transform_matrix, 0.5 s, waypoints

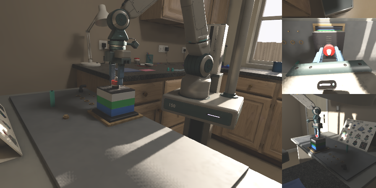R 443 -202 156, 0 0 -100, 16 99 0, 37. Camera 965 258 295, -81 -53 -26, -56 83 7
matrix: -0.987 0.161 0.004 0.443 0.161 0.987 0.002 -0.202 -0.004 0.003 -1.000 0.156; gripper: 0.037

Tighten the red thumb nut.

matrix: -0.364 0.931 -0.001 0.442 0.931 0.364 0.007 -0.202 0.007 0.002 -1.000 0.155; gripper: 0.027
